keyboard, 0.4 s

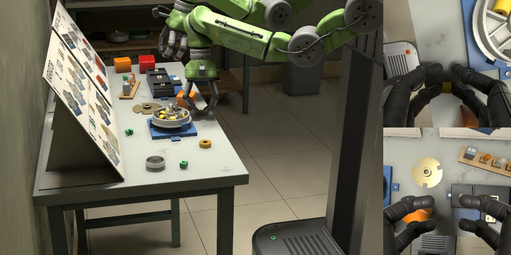R -80 464 1595, -33 94 -9, -26 0 97, 30, tips 18 -23 131, 18 23 131, -18 23 131, -18 -23 131. L 21 581 1445, 0 98 -20, -100 0 -1, 11, tips 18 13 146, 18 -14 146, -18 -15 146, -18 14 146. Base. Camera 605, 0 40 91, 100 1 0

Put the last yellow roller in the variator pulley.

L> r3 x11 thumb 0 -10 -4 index 0 13 -6 middle 0 14 -6 ring 0 -14 -7
